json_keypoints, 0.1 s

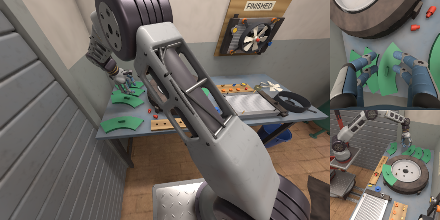R 913 329 141, 27 -34 -90, -94 12 -33, 37, tips 18 -26 147, 18 26 147, -18 26 146, -18 -25 146. Base. Camera 303 181 551, 69 -8 -72, -11 -99 0
{"arm": {"points": [880.9, 370.1, 248.6, 939.6, 325.4, 149.9, 886.6, 332.2, 131.4], "thumb": [18.4, -26.2, 146.7], "index": [18.4, 26.3, 146.7], "middle": [-18.4, 26.1, 146.2], "ring": [-18.4, -25.2, 146.5]}, "base": [0.0, 0.0, 0.000]}

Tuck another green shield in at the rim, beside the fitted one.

{"arm": {"points": [899.3, 363.8, 252.5, 939.1, 323.5, 143.1, 889.6, 346.1, 130.9], "thumb": [18.4, -25.6, 146.7], "index": [18.4, 25.9, 146.6], "middle": [-18.4, 26.5, 146.2], "ring": [-18.4, -25.7, 146.1]}, "base": [-0.2, 0.0, 0.000]}
